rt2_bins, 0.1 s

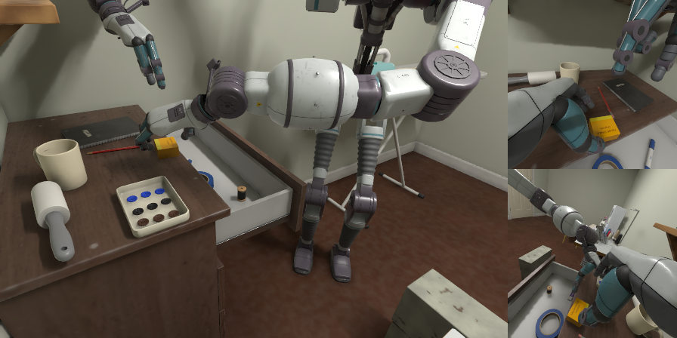R 466 -581 354, -3 27 -96, 73 67 16, 58, tips 22 4 154, 22 112 155, 8 54 93. L 523 -535 221, -52 -38 -76, -59 81 0, 73, tips 22 -11 153, 30 -105 155, 6 -105 154. Camera 1162 -179 557, -84 -16 -52, -21 98 4

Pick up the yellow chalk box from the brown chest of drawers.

0 128 128 128 128 128 128 130 128 128 128 128 128 128 128 128 128 125 126 122 128 128 128 97 128 128 128 128 128 128 128 128 128
